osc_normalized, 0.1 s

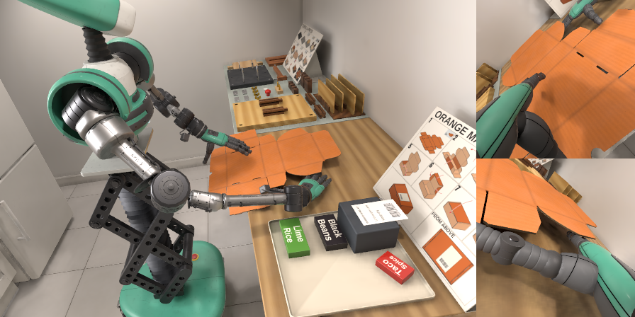R 593 -194 838, 19 28 -94, 54 77 34, 96, tips 122 1 31, 27 146 93, 4 153 102, -18 145 98, -39 125 83. L 325 35 902, 10 -1 -99, -98 18 -10, 96, tips 16 30 115, 27 -143 97, 5 -153 102, -18 -145 97, -39 -125 83. Base. Camera 375 -978 1549, 1 84 -54, 99 -8 -12

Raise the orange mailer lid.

[0.000, 0.000, 0.000, 0.000, 0.000, 0.000, -1.00, 0.000, 0.000, 0.000, 0.003, 0.007, -0.010, 0.000, 0.000, 0.000, 0.000, 0.000, 0.000, 0.000, 0.000, 0.000, 0.000, 0.000, 0.000, 0.000, 0.000, 0.000, -1.00, 0.161, -0.219, -0.050, 0.000, 0.000, 0.000, 0.000, 0.000, 0.000, 0.000, 0.000, 0.000, -0.006, 0.002, 0.001, 0.000, 0.000, 0.000]
